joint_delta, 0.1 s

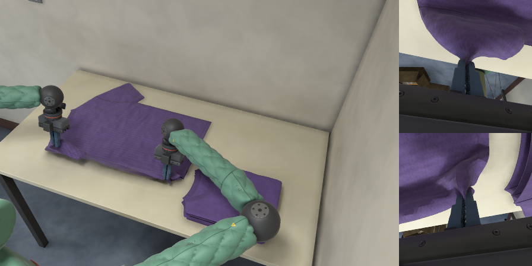R joints 100 44 -101 106 -67 95 -122, 692 -180 64, -35 -2 -94, 5 -100 0, 4. L joints 117 58 -111 119 117 -93 61, 606 280 134, -28 -2 -96, 6 -100 0, 4. Torso joints 475. Base. Camera -82 -619 1192, 66 26 -71, 39 -92 3

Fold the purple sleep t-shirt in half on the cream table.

R500479495455542537482496 L499472498441537468471496 B500500500
